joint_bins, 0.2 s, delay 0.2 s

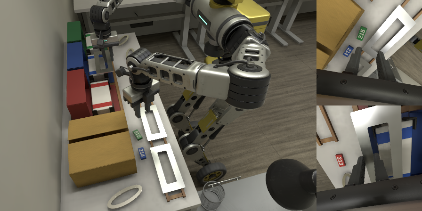R joints 99 33 -102 89 98 -83 -35, 486 -145 100, -1 0 -100, 100 -1 -1, 19. L joints 118 53 -118 111 103 -79 -12, 415 234 128, 1 0 -100, -91 -42 -1, 32. Torso joints 371. Base. Camera 505 737 711, -19 -65 -74, -96 28 0

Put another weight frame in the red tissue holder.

124 128 127 120 126 130 121 0 118 127 125 147 112 137 120 73 128 128 128 128
